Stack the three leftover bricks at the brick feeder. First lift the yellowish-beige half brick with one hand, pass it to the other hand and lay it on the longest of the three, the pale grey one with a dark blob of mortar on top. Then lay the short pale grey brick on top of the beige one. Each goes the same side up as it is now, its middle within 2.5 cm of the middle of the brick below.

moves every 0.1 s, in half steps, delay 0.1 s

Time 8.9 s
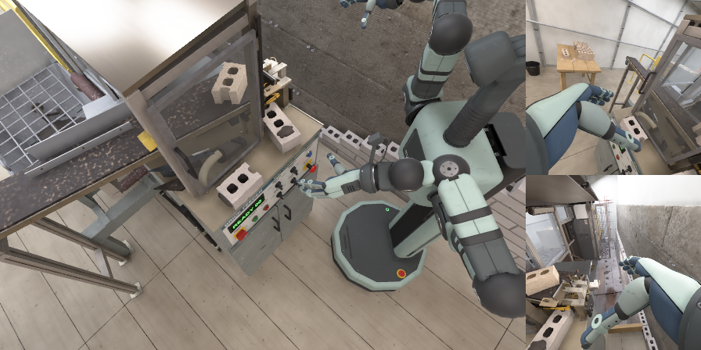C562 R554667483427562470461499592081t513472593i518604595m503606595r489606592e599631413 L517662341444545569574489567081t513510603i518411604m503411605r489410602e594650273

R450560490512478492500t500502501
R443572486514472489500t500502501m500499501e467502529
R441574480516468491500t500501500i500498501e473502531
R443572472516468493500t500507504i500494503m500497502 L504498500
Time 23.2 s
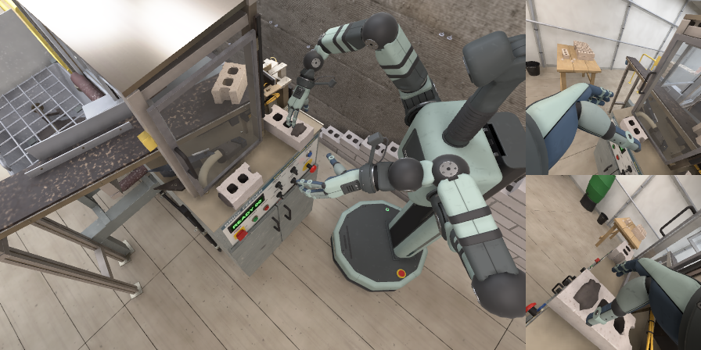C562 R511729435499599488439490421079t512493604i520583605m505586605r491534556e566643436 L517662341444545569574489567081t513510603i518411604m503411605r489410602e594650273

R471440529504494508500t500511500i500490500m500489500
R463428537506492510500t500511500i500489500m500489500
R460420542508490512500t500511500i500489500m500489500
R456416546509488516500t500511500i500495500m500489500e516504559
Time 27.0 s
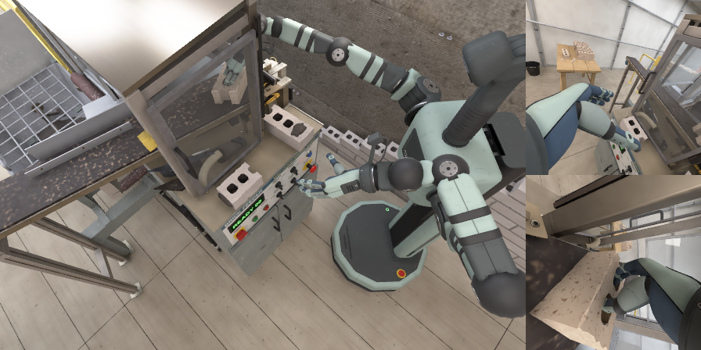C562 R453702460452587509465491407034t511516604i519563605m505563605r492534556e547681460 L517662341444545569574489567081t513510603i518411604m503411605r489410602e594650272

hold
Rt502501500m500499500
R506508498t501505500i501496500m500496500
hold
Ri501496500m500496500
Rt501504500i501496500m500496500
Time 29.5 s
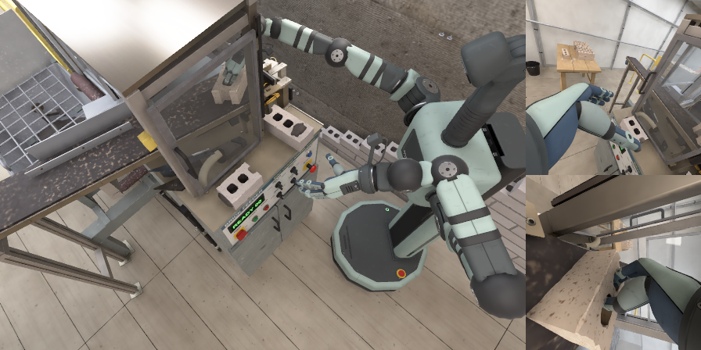C562 R452702460453588509465491407016t512520604i520547606m505550605r492534555e547681460 L517662341444545569574489567081t513510603i518411604m503411605r489410602e594650272

Rt504530488i497484492m499486493
Rr500500498
Rt503528489i495484493m500486493r500500498
R512506500502498500500r500500498
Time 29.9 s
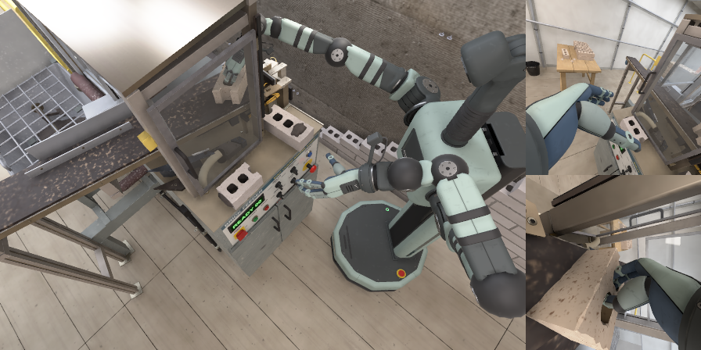C562 R452702460453588509465491407013t514522604i523546605m505549605r492534552e547681460 L517662341444545569574489567081t513510603i518411604m503411605r489410602e594650272

Rr500500498
hold
R504502502i500482492r500500498
hold
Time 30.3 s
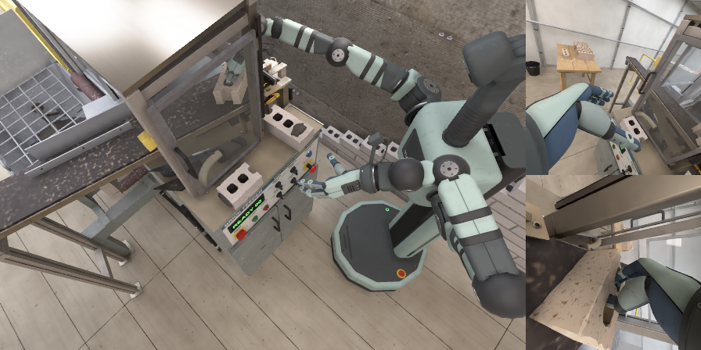C562 R453703460453588509466491406013t510523604i516548606m505549605r492534550e547681460 L517662341444545569574489567081t513510603i518411604m503411605r489410602e594650272

hold
R504494502t506528489m499486492r500501498
R506486500
R508476498
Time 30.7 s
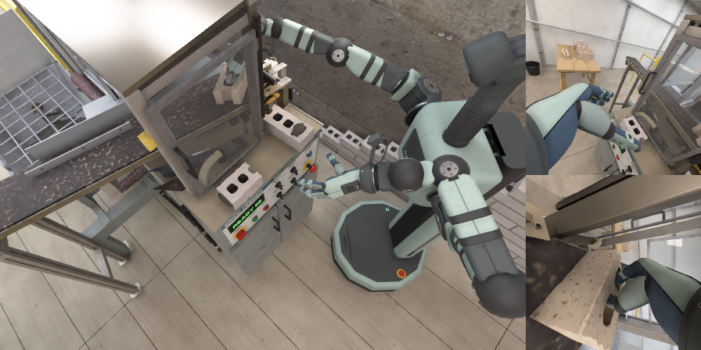C562 R453703460454588509466492406013t510523604i514548605m504549605r492535548e547681460 L517662341444545569574489567081t513510603i518411604m503411605r489410602e594650272

R510464498
R514448493r500501499
R520438487
R521440483t500529488i502482492m501490494r500501500
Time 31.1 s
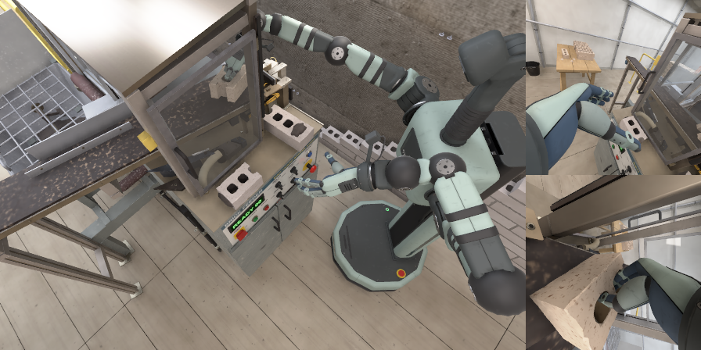C562 R453697460453588509466491406012t517522604i514548605m503546603r492535547e547678459 L516662342444546569574489567081t513510603i518411604m503411605r489410602e594650272

R521444485t496529488m501492496
R518454489
R514466491t494529487i497485493m500490495
Ri496487494m500486492
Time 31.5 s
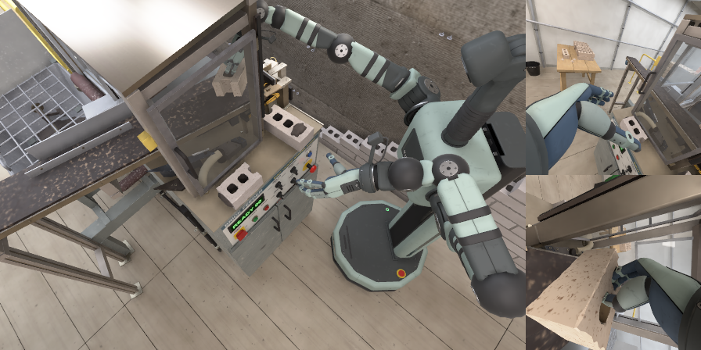C562 R455689458453588509466491406014t513522604i521547606m505549605r492536547e548675458 L517662342444545569574489567081t513510603i518411604m503411605r489410602e594650272

R510488496
Rt499528488i497485493
R512488494
Rt501528488i497487494
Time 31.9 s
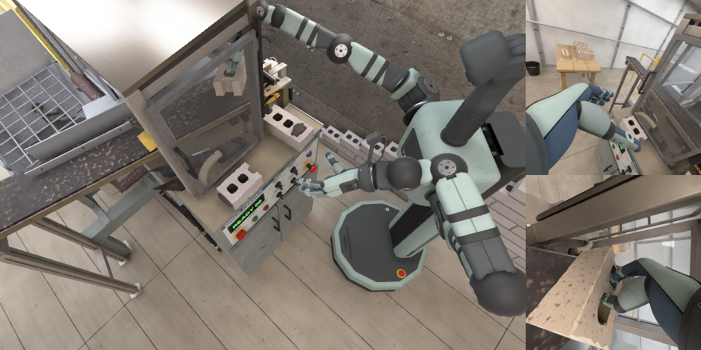C562 R455688458453588509466491407013t511522604i520547605m509549605r492536547e548675457 L516662342444546569574489567081t513510603i518411604m503411605r489410602e594650272

hold
Rt503528488m495485491
hold
R516490497502498500500
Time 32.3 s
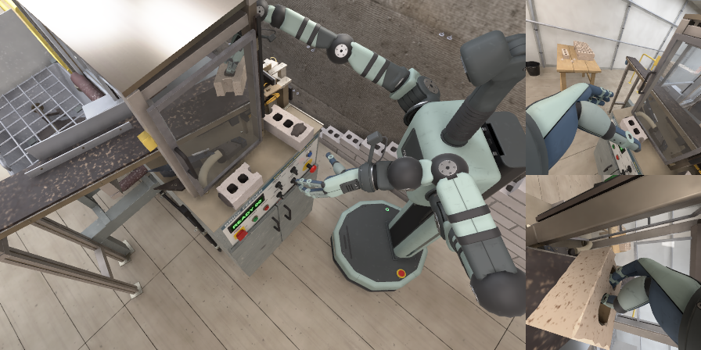C562 R455688458453588509466491406013t511522604i520547605m509549605r492536547e548675457 L516662342444545569574489567081t513510603i518411604m503411605r489410602e594650272

R522488503502496500500
R530488509500492502500
R539486517500486502500
R547486524500482500500
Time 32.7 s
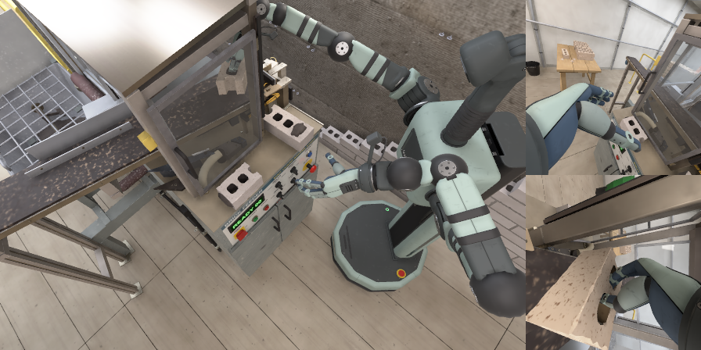C562 R458688461452588506472491405013t512522604i520547605m509549605r492536547e549675460 L516662342444545569574489567081t513510603i518411604m503411605r489410602e594650272

R555486528500478500500
R561486532500474498500t503529488i498487495m496484491
R567484533502470498500
R571482525502468500500
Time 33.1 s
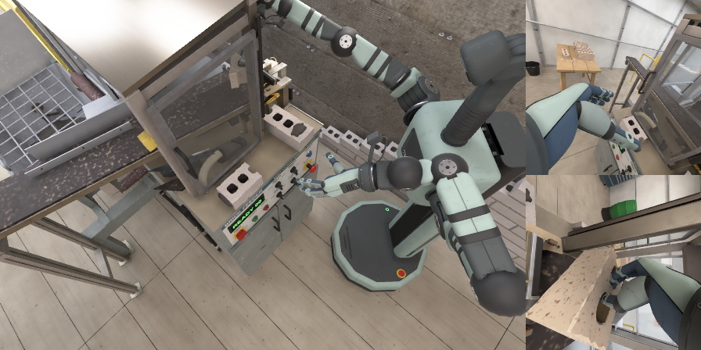C562 R468686469452588497490491401013t513522604i522547606m503549605r492536547e552675465 L517662342444546569574489567081t513510603i518411604m503411605r489410602e594650272

R573482517502466500500i496489495m501487493
R570482499502466498500m502490494 L506502498502502498500
R567484481504466498500e533478527 L504510500504504492500
R563486464504464498500t499529488i496487495m500488493e541470526 L502518504503508486500
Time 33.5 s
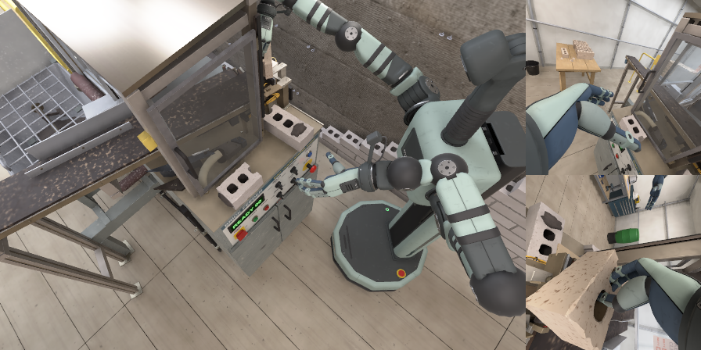C562 R481685470455588486515492401013t515523604i522548606m504549605r492536547e558672471 L516663343446546571574486565081t513510603i518411604m503411605r489410602e594651272

R558486452504464498500 L502526508505512482500
R556488444504464498500 L500532512507514476500
R556490440502466498500t498528488i496485494 L499538514509516472500
R556494440502466498500 L499542516509518470500
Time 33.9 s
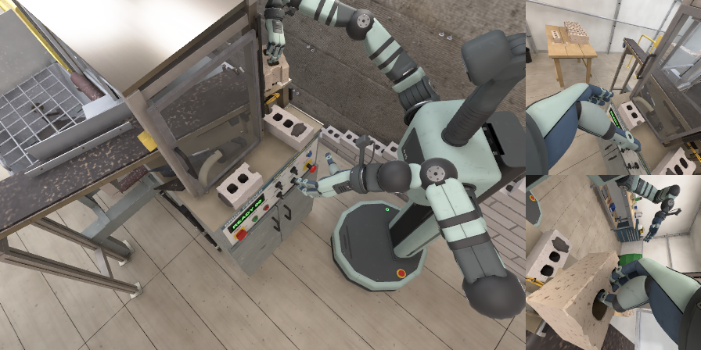C562 R492684459461589477540494408013t515523604i521549606m502548605r492536547e565666475 L516670346462551577577470557081t513510603i518411604m503411605r489410602e590653271

R558498440502464498500 L499542518509518468500
R558502440500464498500 L499542518509518468500
R558508438500466496500t497528488 L499544520511518468500
R558514436500466496500 L499544520511520468500
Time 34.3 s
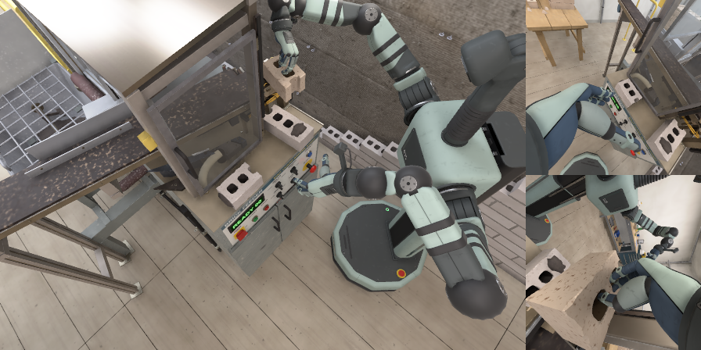C562 R503687447470590468562493422013t514523604i521549606m502548605r492536547e569664477 L515680351485551585574449544081t513510603i518411604m503411605r489410602e583656272

R556518436500464498500 L497544518509520468500
R554522438500464498500 L497544518509518470500
R552526438500464498500 L497544520511518470500
R550530440500464498500 L497544522511520468500
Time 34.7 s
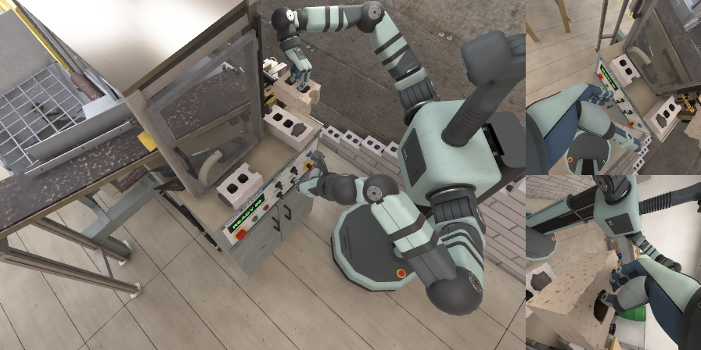C562 R513693433480590461580492440013t513523604i521549606m502549605r492536547e570663476 L514689356509546588564430530081t513510603i518411604m503411605r489410602e575660274

R546534442500464498500 L497546520511520468500
R542534444500466498500 L499546520511518468500
R540534446500466498500t497528488i496485493m502486492 L499546520511518468500
R540534444502464498500 L499548522509520470500
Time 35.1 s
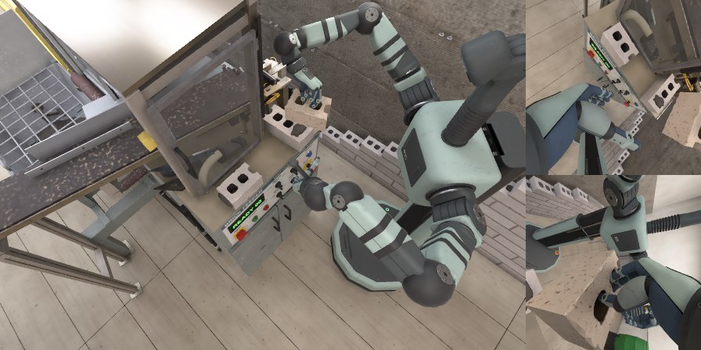C562 R521701423491590458591491460013t513523604i521549606m502549605r492536547e568662474 L514698361529536589551416518081t513510603i518411604m503411605r489410602e568663277

R538536444502464498500 L497550524511520470500
R536534445500466500500 L499552524511518468500
R534534445498466500500 L499552524511518468500
R532532445498466498500 L499552524511518470500
